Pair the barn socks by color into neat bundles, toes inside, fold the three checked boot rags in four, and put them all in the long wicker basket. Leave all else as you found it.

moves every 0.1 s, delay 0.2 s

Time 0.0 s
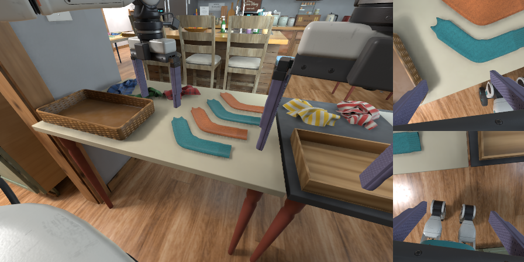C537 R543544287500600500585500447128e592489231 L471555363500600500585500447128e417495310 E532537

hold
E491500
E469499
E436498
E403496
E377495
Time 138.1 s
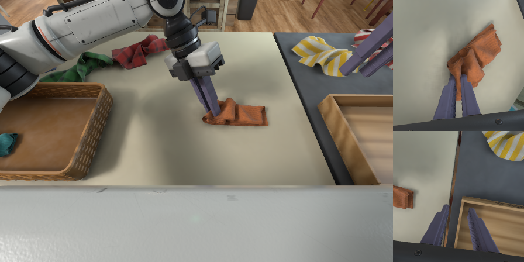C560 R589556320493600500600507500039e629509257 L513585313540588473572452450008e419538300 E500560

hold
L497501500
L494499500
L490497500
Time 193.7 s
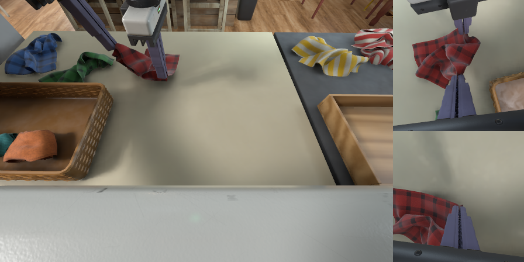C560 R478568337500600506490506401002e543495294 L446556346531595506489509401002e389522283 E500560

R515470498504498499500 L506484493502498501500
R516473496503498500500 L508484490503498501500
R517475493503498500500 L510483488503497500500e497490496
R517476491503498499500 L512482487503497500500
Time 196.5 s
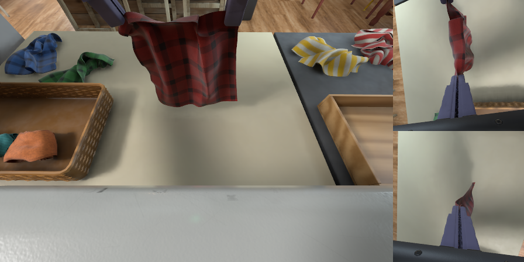C560 R514526314500595531500531405002e585469270 L470526314526592530500531405002e391505281 E500560

hold
hold
hold
hold
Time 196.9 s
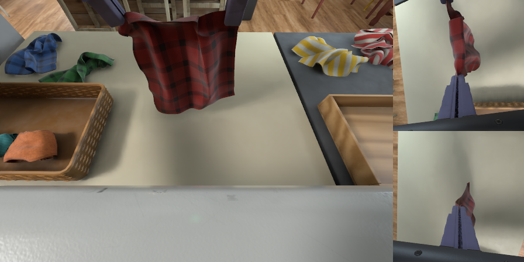C560 R514526314500595531500531405002e585469270 L470526314526592530500531405002e391505281 E500560

hold
hold
hold
hold
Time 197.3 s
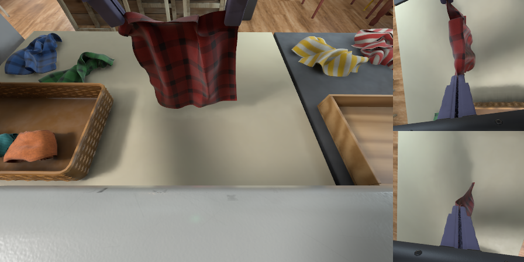C560 R514526314500595531500531405002e585469270 L470526314526592530500531405002e391505281 E500560

hold
hold
hold
hold
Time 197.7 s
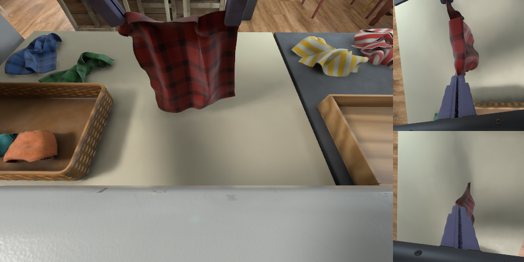C560 R514526314500595531500531405002e585469270 L470526314526592530500531405002e391505281 E500560

hold
hold
hold
hold
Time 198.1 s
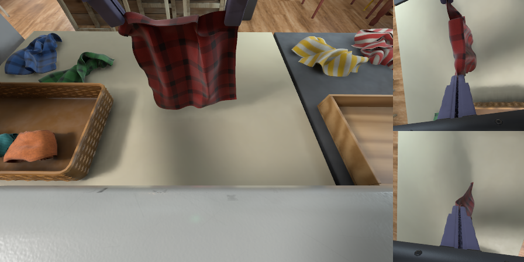C560 R514526314500595531500531405002e585469270 L470526314526592530500531405002e391505281 E500560

hold
hold
hold
hold
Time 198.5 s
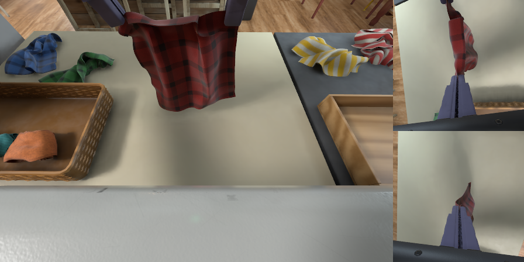C560 R514526314500595531500531405002e585469270 L470526314526592530500531405002e391505281 E500560

hold
hold
hold
hold
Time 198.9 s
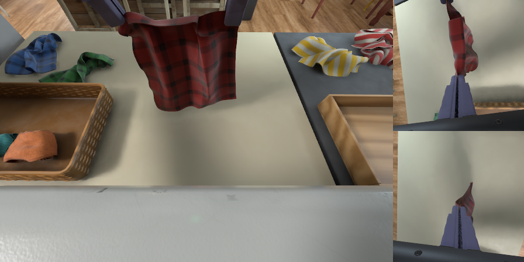C560 R514526314500595531500531405002e585469270 L470526314526592530500531405002e391505281 E500560

hold
hold
hold
hold
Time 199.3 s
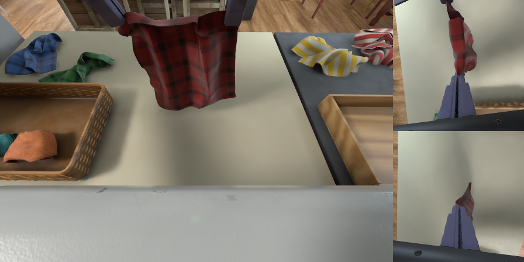C560 R514526314500595531500531405002e585469270 L470526314526592530500531405002e391505281 E500560

hold
hold
hold
hold
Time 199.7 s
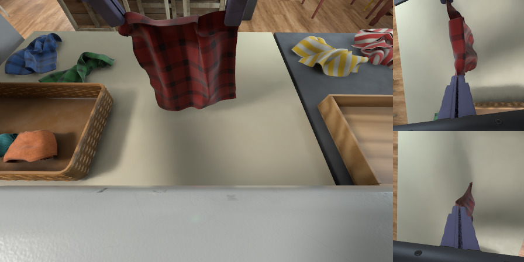C560 R514526314500595531500531405002e585469270 L470526314526592530500531405002e391505281 E500560

hold
hold
hold
R501501501 L499501501
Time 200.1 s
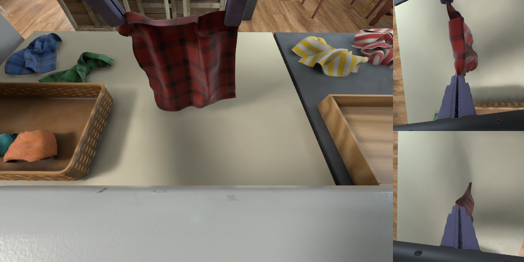C560 R514526314500595531500531405002e585469270 L470526314526592530500531405002e391505281 E500560

R502503502 L499502502
R503504503 L498504503
R503505504 L497506504
R503507505e501500499 L497507505e496502497
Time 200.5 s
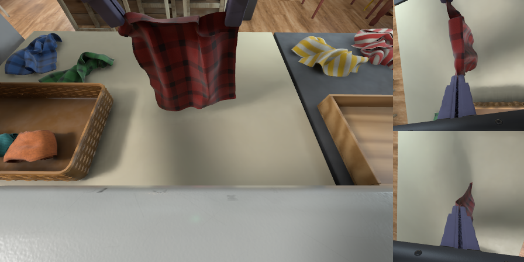C560 R514527315500595531500531405002e586470271 L470527315526592530500531405002e391506281 E500560

R502508506 L498508506
R501510508 L499510508
R501514512 L500514512
R501518515 L500518516
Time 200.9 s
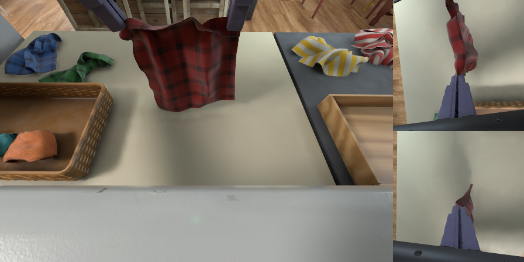C560 R515530317500595531500531405002e586470271 L469530317526592530500531405002e389508281 E500560

R500520517 L500520518
R500520519501500500500 L500520519
R500521520 L500520519501500500500
R500521521 L500521521
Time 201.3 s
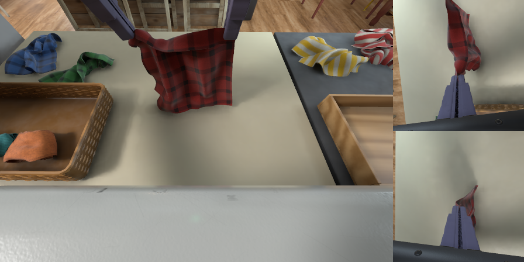C560 R516538324500595530500530405002e585474276 L469538324526592530500531405002e389512282 E500560

R500522523 L500522523
R500523524 L500523524
R500523525 L500523525
R500522525 L500522525
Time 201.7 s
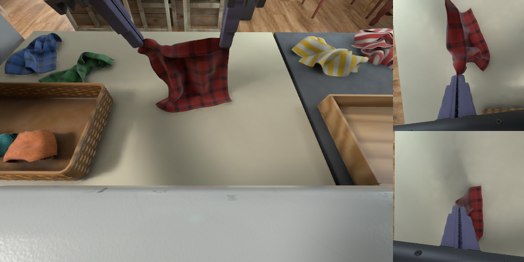C560 R516548334500595531500531405002e583479282 L469548334526592530500531405002e390518284 E500560

R500522525e491511511 L500522525e505507506
R501521525 L500522524
R500520524 L500520524
R500520523 L500519524
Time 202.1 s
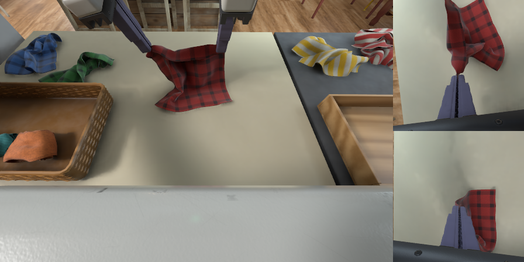C560 R516558345500595531500531405002e580485287 L469558345525592530500531405002e393522287 E500560

R500519523 L500519523
R500518522 L500518522
R500517522 L499517521
R500515521 L500515521
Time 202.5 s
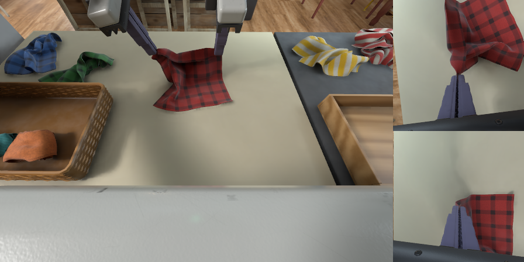C560 R515566355500595531500531405002e576491293 L469566355526592530500531405002e396526290 E500560

R500513520 L500514520
R500511518 L500512517
R500509514 L500509514
R500505508 L500505508
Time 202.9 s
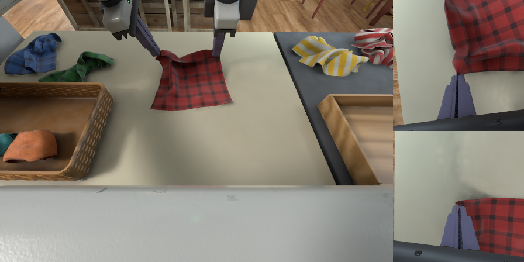C560 R516573364500595530500530405002e572497296 L469573364526592530500531405002e400528292 E500560

hold
hold
hold
hold
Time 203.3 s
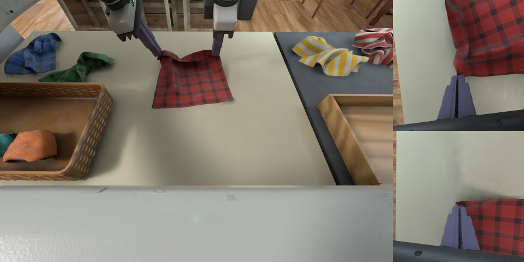C560 R516575367500595531500531405002e571498297 L469575367526592530500531405002e401529293 E500560

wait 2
R500500500500499499500 L499500503500499500500
R500501501500498499500 L497500506500498499500
R500502502500497499500 L496501509500497499500
R500502502500497499500 L495502510500497499500
R501502501500497499500 L495502510500497499500
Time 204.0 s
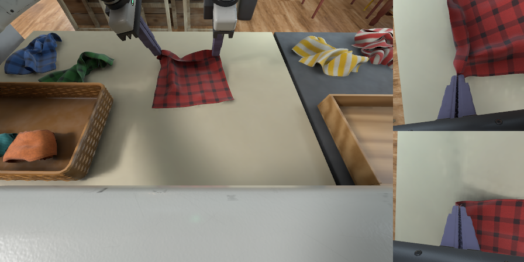C560 R516575367500595531502531405002e571499297 L468575369526592531502531405002e402529293 E500560

R501502501500497499500 L494502510501497499500
R500501501500497499500 L495501509501497499500
R500501501 L496501507e501497501
R500501501500499500500 L498501504500499500500
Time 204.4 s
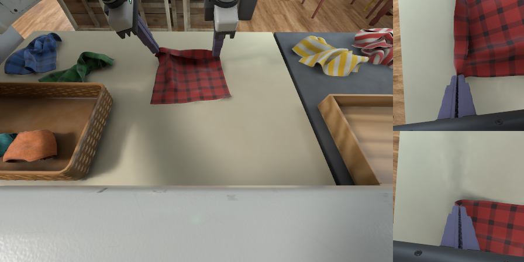C560 R516576368500595531507531405002e571500297 L465576373526591532507531405002e403530294 E500560

L500500502500499500500
hold
hold
hold
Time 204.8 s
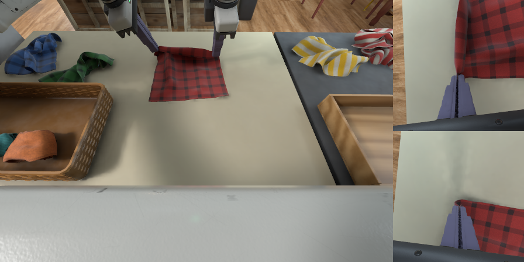C560 R516576368500595531508531405002e571500298 L465576375525591532509531405002e403529294 E500560

R501495499499499500500 L501494495499500500500
R503489497498499500500 L503488489498500500500
R504484496497500500500 L505482484497500500500
R505482496497500500500 L506481482496500500500
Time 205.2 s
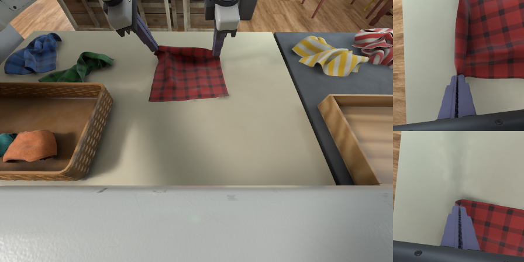C560 R516574367500596529509529405002e571499297 L465573372525592531509530405002e403528294 E500560

R505484495497500500500 L506483481496500500500
R504487494497500499500 L505487480496500500500
R503494491496500499500 L504492480496500500500
R502499489495500500500 L503498481496500500500
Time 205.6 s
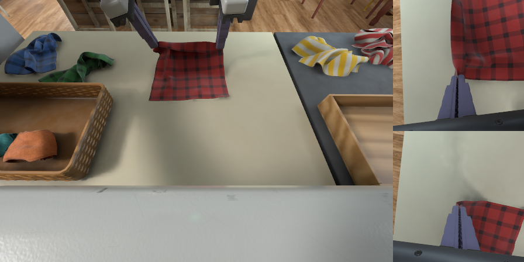C560 R518567365500597525509525403002e572497296 L468566364525593526509525403002e402525293 E500560

R502502486495500500500 L502502481495500500500
R501503484495500500500e504497498 L501502481495500500500
R501503484495500500500e504496497 L501502481495500500500
R501504483495500500500 L502503481495500500500
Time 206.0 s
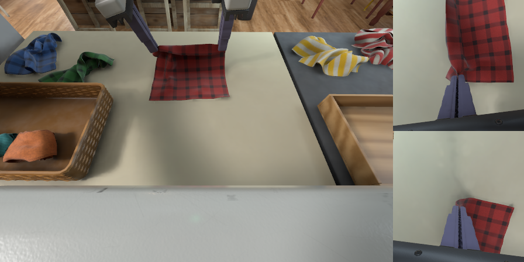C560 R519567359500598518509518402002e574496296 L469566356525595520509519402002e400525292 E500560

R501508483496500500500 L502508480495500500500
R501512482497500500500 L502513479496499500500e492503495
R502516482496500500500 L502517478497500500500
R502518482496500500500 L501519479497500500500
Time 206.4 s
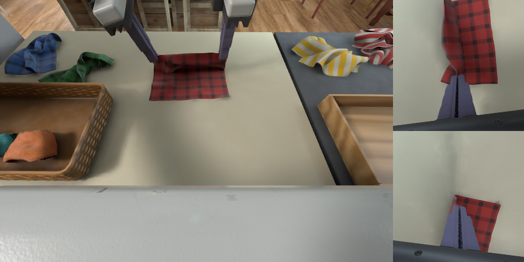C560 R520571352500599512509512401002e576496295 L470569347525596514509512401002e398526290 E500560

R501517485496500500500 L501518482496500500500
R500513488497500500500 L501514486496500500500
R501507493 L501508492
hold
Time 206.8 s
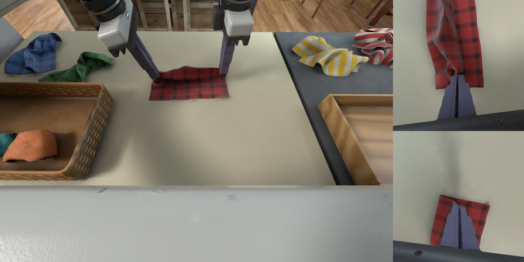C560 R520578345500600507508507401002e579498295 L470577339525596510509508401002e395529288 E500560

hold
hold
R499504499 L499502500
R500507498 L499505499
R500509498 L499507498
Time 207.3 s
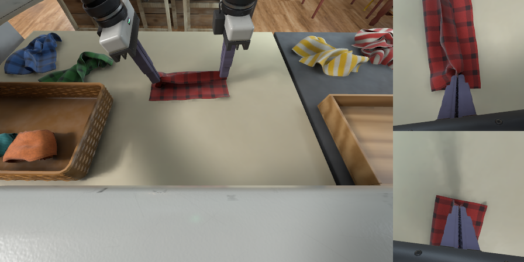C560 R521578345500600507508507401002e579498295 L470577338525596509509507401002e395529288 E500560

R501508498500500500514 L499506497500500500515
hold
R500500499500500500531 L500501499500500500531
L500499499
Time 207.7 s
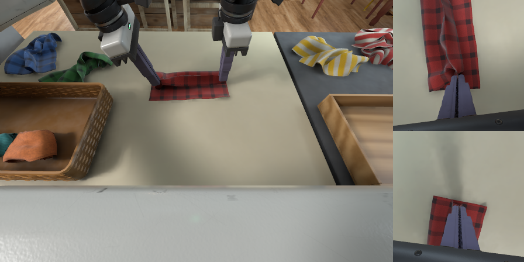C560 R521582344500600507508507401002e580499295 L470580337525596510509507401002e394531288 E500560

R500498499500500500540 L500498499500500500523
R500498499500500500531 L500498499
R500497499 L500497499
R500493500 L499493499
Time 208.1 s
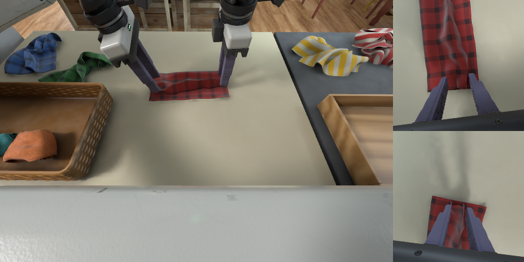C560 R521581343500600507508507401050e580499295 L470579337525596510509508401050e394530287 E500560

R500488500 L498489500
R500484500 L498485500
R500483500 L498483500
R500484500 L498485500
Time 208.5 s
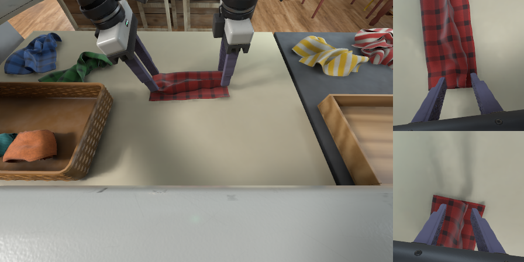C560 R521577343500600507508507401050e580497294 L469576337525596510509507401050e393529287 E500560

R500487500 L498489500
L499493500
R500498500
R500500500
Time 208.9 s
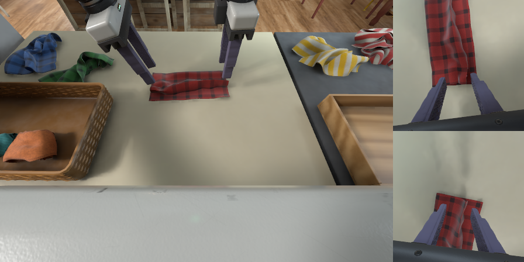C560 R521571343500600507508507401050e580495293 L469570337525596510509508401050e394526288 E500560

hold
R500501500500499500496 L500502500500500500497
R500505498 L500507500499500500500
R500510497499500500493 L500512500
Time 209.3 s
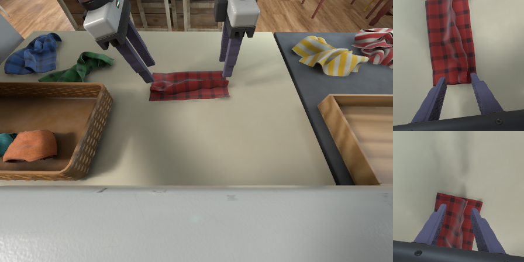C560 R521571343500600507509507401050e580495294 L469570337525596510509508401050e394527288 E500560

R501515496e501502501 L500517501
R501518496 L500521501499500500497
R501518496499500500497 L500521501
R501517497 L500519501
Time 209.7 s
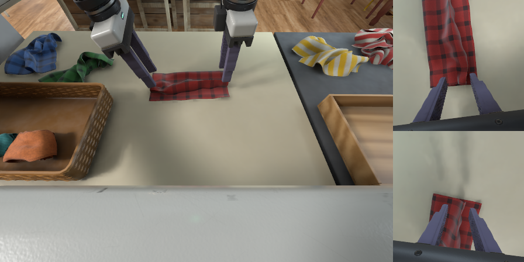C560 R521577342500600506509506401043e581496294 L469577337525596508509506401044e393530288 E500560

R501514498 L500515501e499503499
R500512498 L500510500
R500509500 L500507500
R500506500 L500506500
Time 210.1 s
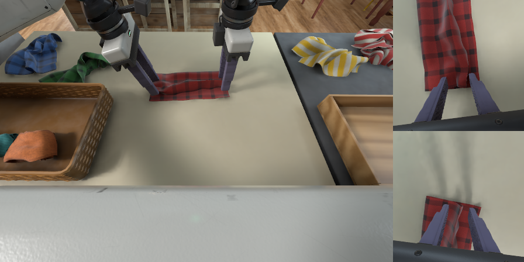C560 R521584341500600505509505401040e581499295 L469584337525596508509506401044e393532287 E500560

R500503500 L500504500
L500501500
hold
R500500500500500500490 L500500500500500500490
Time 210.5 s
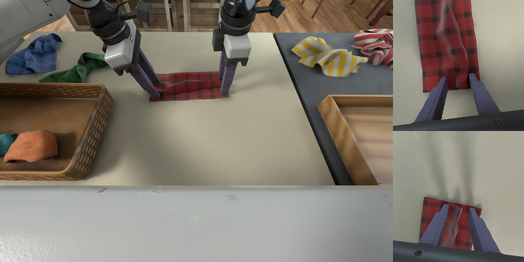C560 R521586341500600505509505401040e581500296 L469586337525596508509506401044e393533287 E500560

hold
hold
L500500500500500500497
hold
hold
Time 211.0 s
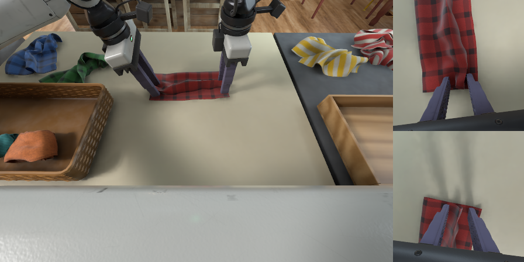C560 R521586341500600505509505401030e581500296 L469586337525596508509506401031e393533287 E500560

R500500500500500500491 L500500500500500500490
L500500500500500500490
hold
hold
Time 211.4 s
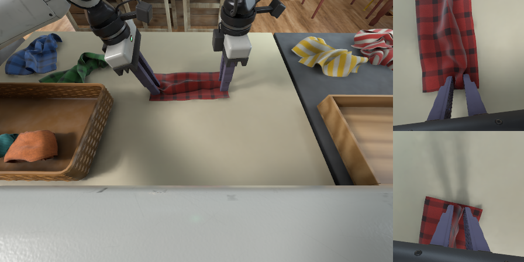C560 R521586341500600505509505401021e581500296 L469586337525596508509506401021e393533287 E500560

R500500500500500500491 L500500500500500500490
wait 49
R500500500500500500494 L500500500500500500494
R500500500500500500494 L500500500500500500494
R500500500500500500494 L500500500500500500494
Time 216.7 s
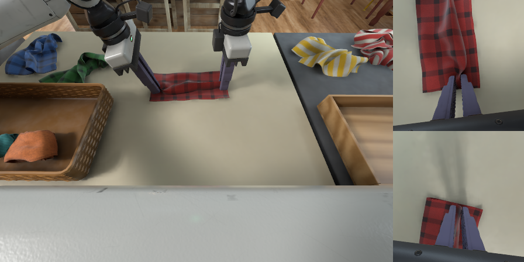C560 R521586341500600505509505401012e581500296 L469586337525596508509506401011e393533287 E500560

R500500500500500500495
hold
hold
hold
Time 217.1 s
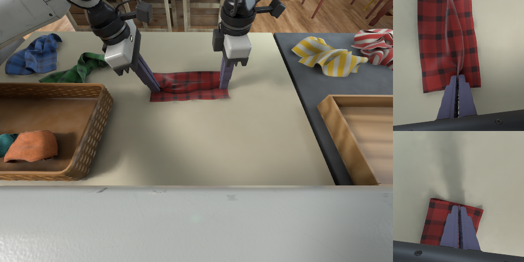C560 R521586341500600505509505401003e581500296 L469586337525596508509506401003e393533287 E500560

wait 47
R499494503 L499493503
R499487507 L499486505
R499481509 L499481507
R499479511 L498478509
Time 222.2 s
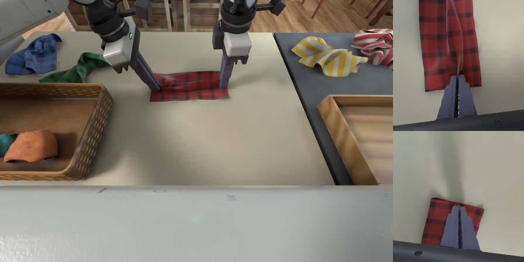C560 R521583342500600505509505401003e580500296 L468583338525596508509506401003e393532287 E500560

R499480513 L498478511
R499482514 L498480512
R499487515501500500500 L498485514
R499491517 L498490517501500500500
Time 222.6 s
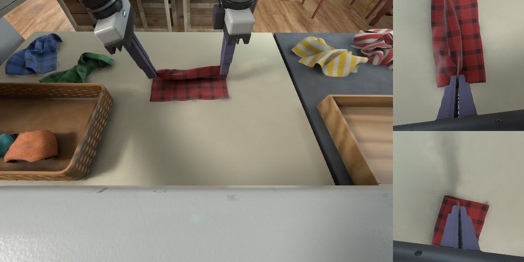C560 R520574347500600505509505401003e577498296 L468573343525596508509505401003e396528289 E500560

R499494519502500500500 L498493520
R498494520 L498493521
R498495521502500500500 L498494522501500500500
R498498521502500500500 L498497522502500500500
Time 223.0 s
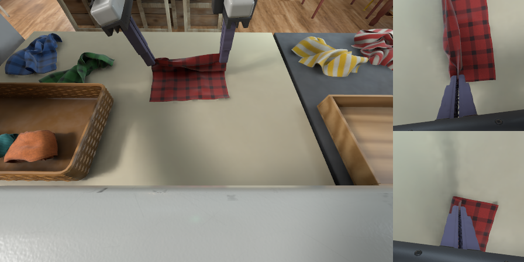C560 R520571355500600507509507401003e572499297 L467570351526596508509506401003e401526292 E500560

R499502520503500500500 L498501522
R499505520504500500500 L498505522503500500500e509496505
R499509520505500500500 L498510522504500501500e507499503
R498511520505500500500 L497512522504499500500
